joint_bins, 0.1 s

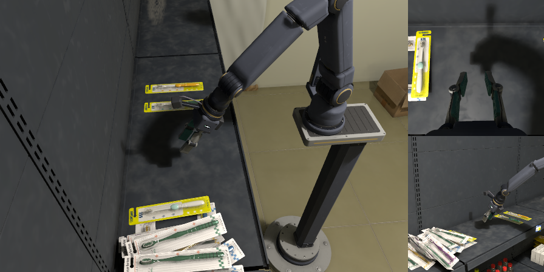R joints -20 15 -2 117 -29 19 41, 564 112 80, 53 0 -85, 3 -100 2, 38. Camera 562 737 769, -6 -68 -73, -100 9 0

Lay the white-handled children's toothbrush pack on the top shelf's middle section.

116 133 127 119 128 135 136 100
